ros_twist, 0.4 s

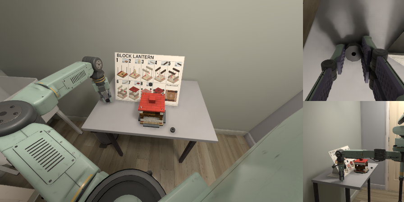R 809 -37 842, -1 0 -100, -11 -99 0, 24. Base. Head -30 45. Camera 226 -41 1330, 61 -35 -71, -50 -87 0

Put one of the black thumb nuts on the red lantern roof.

twist: {linear: {x: 0.000, y: 0.000, z: 0.008}, angular: {x: 0.00, y: 0.00, z: 0.00}}
gripper: {position: 0.016}
cmd_vel: {linear: {x: 0.000, y: 0.000}, angular: {z: 0.000}}
head: {pan: 0.00, tilt: 0.00}
